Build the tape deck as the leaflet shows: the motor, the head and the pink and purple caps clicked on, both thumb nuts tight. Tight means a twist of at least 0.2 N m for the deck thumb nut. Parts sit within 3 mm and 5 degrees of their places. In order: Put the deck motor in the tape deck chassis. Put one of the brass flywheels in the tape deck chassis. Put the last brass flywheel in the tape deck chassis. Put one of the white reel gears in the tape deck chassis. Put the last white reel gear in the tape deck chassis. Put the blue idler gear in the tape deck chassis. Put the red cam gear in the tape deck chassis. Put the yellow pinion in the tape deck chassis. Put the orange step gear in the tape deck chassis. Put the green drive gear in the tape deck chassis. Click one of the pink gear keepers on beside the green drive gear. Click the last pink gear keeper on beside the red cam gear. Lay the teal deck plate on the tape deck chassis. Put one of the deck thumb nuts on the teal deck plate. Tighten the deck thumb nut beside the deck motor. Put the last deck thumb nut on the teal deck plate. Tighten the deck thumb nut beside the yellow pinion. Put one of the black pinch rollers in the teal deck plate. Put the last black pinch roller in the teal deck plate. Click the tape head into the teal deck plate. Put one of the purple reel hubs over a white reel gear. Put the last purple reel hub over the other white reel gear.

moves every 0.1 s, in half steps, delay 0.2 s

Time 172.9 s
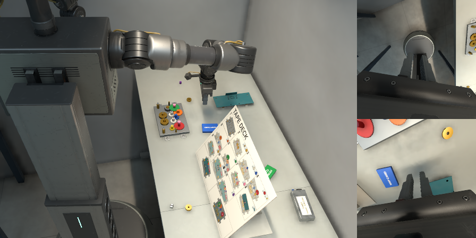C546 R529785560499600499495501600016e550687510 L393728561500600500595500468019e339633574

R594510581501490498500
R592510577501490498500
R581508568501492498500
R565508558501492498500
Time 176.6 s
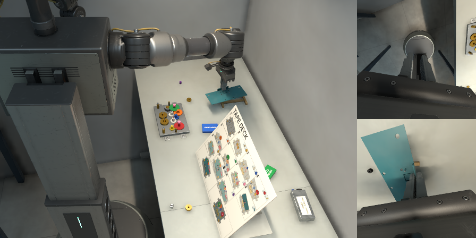C546 R547786581501600500460500592002e543685529 L393728561500600500595500468019e339633574

R380500445499448502500
R382502446499450502500
R384500446497450501500
R384500446498450499500
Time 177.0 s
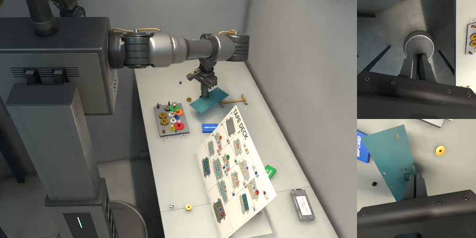C546 R523786570500600501430500572002e546684523 L393728561500600500595500468019e339633574

R384500446500450500500
R384502446499450502500e468528544
R384502446497450501500
R383500448500450500500
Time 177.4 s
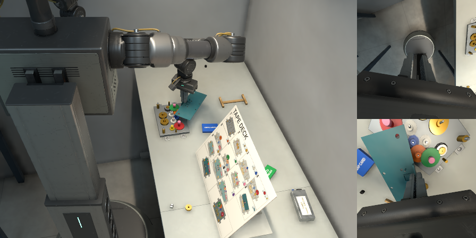C546 R496786557500600501407500538002e541690529 L393728561500600500595500468019e339633574

R384500446500450500500e428536581
R389500449500454500500e411516602
R402498455498458499500e402502608
R427498467498468499500e410496586
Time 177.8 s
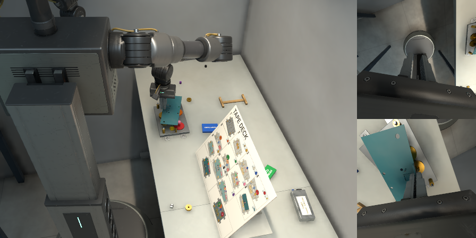C546 R475786547500600501400500507002e532697540 L393728561500600500595500468019e339633574

R455498478498480499500e436496556
R477500487500490500500e465498527
R494500495
hold
